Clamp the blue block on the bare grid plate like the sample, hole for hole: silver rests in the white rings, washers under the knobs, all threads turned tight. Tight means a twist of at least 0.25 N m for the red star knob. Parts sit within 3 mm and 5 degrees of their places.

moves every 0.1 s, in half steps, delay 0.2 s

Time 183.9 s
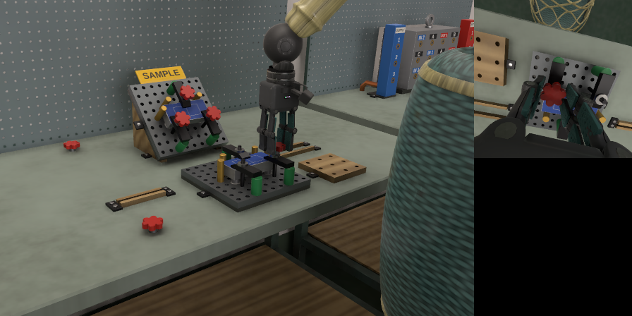C521 R525595522499600500412499453039e611453523

R504498494499580498500
R504498494499552498500
R504498494499540498500e487498468
R504498494499536498500
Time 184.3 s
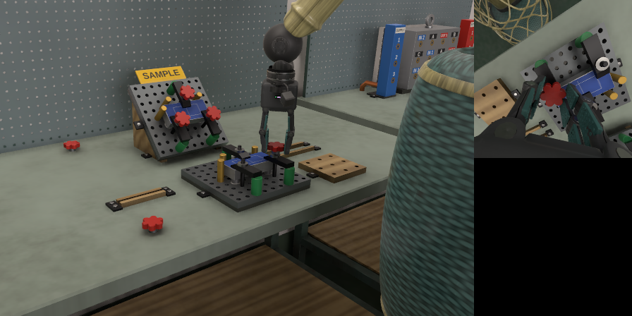C521 R525595522499600500401499514039e605449503

R504498494499536498500
R503498492499540498500
R503498492499566498500
R503498492498586496500
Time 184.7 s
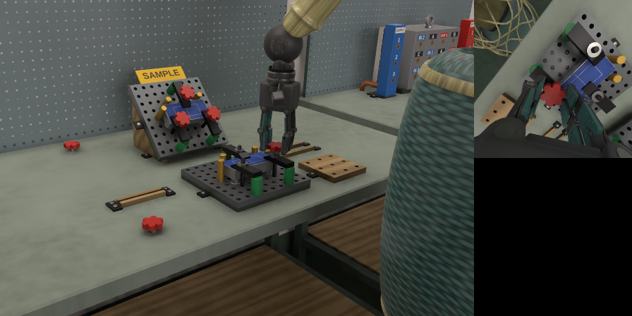C521 R525595522499600500411499546039e602448496

R503498492498560496500e479504446
R503498492499522498500
hold
hold
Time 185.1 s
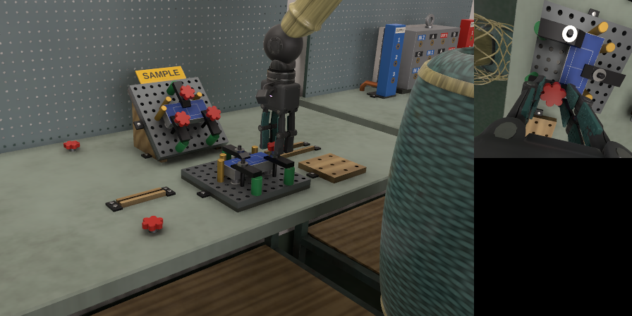C521 R525595523499600500441499581039e597449483

R501498497500500500500
hold
hold
hold
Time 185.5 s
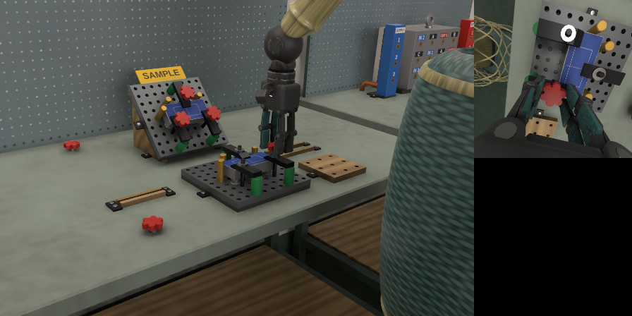C521 R525595523499600500442499581039e597449482

R500500500500500500500
hold
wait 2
R501498497499450498514
R502498495499404498500
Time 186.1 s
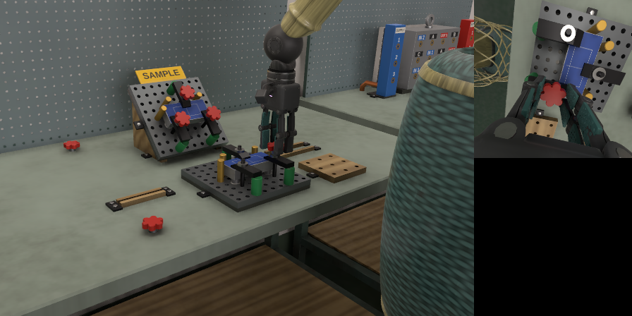C521 R525595523499600500442499582039e597449482

R502498495497388499500e541498602
R501500497498388501500
R498500501498390501500e537510607
R498500501500390500500
